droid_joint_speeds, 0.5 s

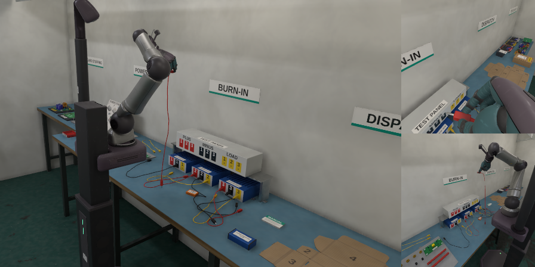R joints 73 38 147 102 106 -114 -48, 385 43 703, 53 19 -83, 35 -94 0, 1, tips 16 35 124, 17 57 126, 6 45 62, -10 43 56, -22 42 51. Torso joints 855. Base. Camera -659 -1330 887, 65 70 -29, 74 -67 5

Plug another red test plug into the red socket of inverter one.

[0.01, 0.01, 0.01, 0.00, 0.00, 0.00, -0.01, 1.00, 0.000, 0.000, 0.000, 0.000, 0.000, 0.000, 0.000, 0.000, 0.000, 0.000, 0.000, 0.000, 0.000, 0.000, 0.000, 0.000, 0.078, 0.186, -0.001]
